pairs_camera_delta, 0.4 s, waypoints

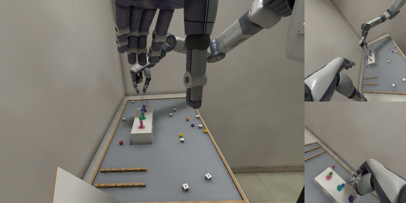R -49 -49 650, 0 95 30, -98 5 -17, 3, tips 16 34 124, 16 58 126, 7 45 63, -10 43 56, -22 42 51. L 19 -38 199, -4 80 59, 41 56 -72, 96, tips 15 12 123, 21 -106 124, 4 -106 125, -13 -107 122, -28 -104 102. Base. Camera 408, -7 -92 -39

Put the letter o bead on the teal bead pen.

R: position x=+0 y=+16 z=-1 rotation rx=+0.1 ry=+0.0 rz=+0.0 grip=-3 thumb thumb_x=+1 thumb_y=+10 thumb_z=-3 index index_x=+2 index_y=-10 index_z=-4 middle middle_x=+0 middle_y=-1 middle_z=+0 ring ring_x=+0 ring_y=-1 ring_z=+0 little little_x=+1 little_y=-1 little_z=+1 | L: position x=-1 y=+0 z=-1 | base forward=+0 left=+1 turn_left=+0.0
